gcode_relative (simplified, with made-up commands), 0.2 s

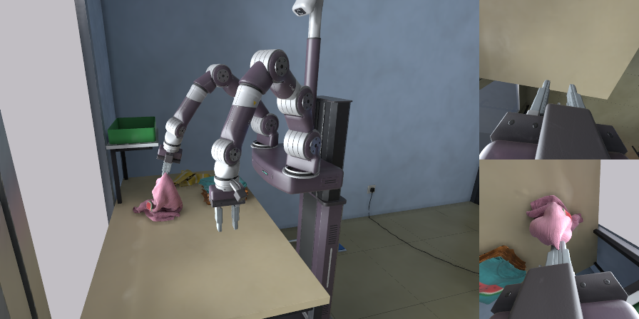R 528 -148 203, 25 -23 -94, 95 -11 28, 3. L 368 342 200, 1 0 -100, -100 0 -1, 36. Base. Camera 534 1082 639, -25 -92 -30, -96 27 0

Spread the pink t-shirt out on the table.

T1 G91 G1 X-8.3 Y19.9 Z20.2 A2.5 B-1.4 C0.4 S0.0
